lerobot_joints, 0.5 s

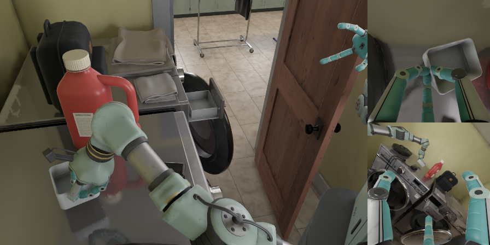R joints 50 70 32 103 -86 109 -140, 281 -389 1543, 55 83 -7, 82 -53 21, 142, tips 0 -82 147, 71 41 147, -71 41 147. L joints 118 27 -100 38 -134 112 -43, 664 401 1400, 39 29 -87, 91 -27 31, 2, tips 0 12 145, 6 -3 142, -5 -7 143. Torso joints 505. Camera 220 620 1963, 43 -64 -63, -83 -55 0
{"right_j1.pos": 50.2, "right_j2.pos": 69.9, "right_j3.pos": 32.4, "right_j4.pos": 103.5, "right_j5.pos": -85.6, "right_j6.pos": 109.3, "right_j7.pos": -139.8, "right_grip.pos": 100, "right_thumb_x.pos": 0.0, "right_thumb_y.pos": -81.8, "right_thumb_z.pos": 146.7, "right_index_x.pos": 70.7, "right_index_y.pos": 40.8, "right_index_z.pos": 146.7, "right_middle_x.pos": -70.7, "right_middle_y.pos": 40.8, "right_middle_z.pos": 146.7, "left_j1.pos": 118.5, "left_j2.pos": 27.2, "left_j3.pos": -100.1, "left_j4.pos": 38.3, "left_j5.pos": -134.3, "left_j6.pos": 112.5, "left_j7.pos": -43.0, "left_grip.pos": 2, "left_thumb_x.pos": 0.0, "left_thumb_y.pos": 12.2, "left_thumb_z.pos": 144.9, "left_index_x.pos": 6.2, "left_index_y.pos": -3.0, "left_index_z.pos": 142.3, "left_middle_x.pos": -4.9, "left_middle_y.pos": -6.7, "left_middle_z.pos": 142.5, "t1.pos": 505.2}

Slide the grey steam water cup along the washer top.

{"right_j1.pos": 50.2, "right_j2.pos": 69.9, "right_j3.pos": 32.4, "right_j4.pos": 103.5, "right_j5.pos": -85.6, "right_j6.pos": 109.3, "right_j7.pos": -139.8, "right_grip.pos": 100, "right_thumb_x.pos": 0.0, "right_thumb_y.pos": -81.8, "right_thumb_z.pos": 146.7, "right_index_x.pos": 70.7, "right_index_y.pos": 40.8, "right_index_z.pos": 146.8, "right_middle_x.pos": -70.7, "right_middle_y.pos": 40.8, "right_middle_z.pos": 146.8, "left_j1.pos": 118.4, "left_j2.pos": 27.4, "left_j3.pos": -99.9, "left_j4.pos": 38.6, "left_j5.pos": -134.3, "left_j6.pos": 112.2, "left_j7.pos": -42.7, "left_grip.pos": 0, "left_thumb_x.pos": 0.0, "left_thumb_y.pos": 1.7, "left_thumb_z.pos": 139.2, "left_index_x.pos": -2.1, "left_index_y.pos": 0.8, "left_index_z.pos": 137.1, "left_middle_x.pos": 2.1, "left_middle_y.pos": 0.9, "left_middle_z.pos": 137.5, "t1.pos": 505.2}
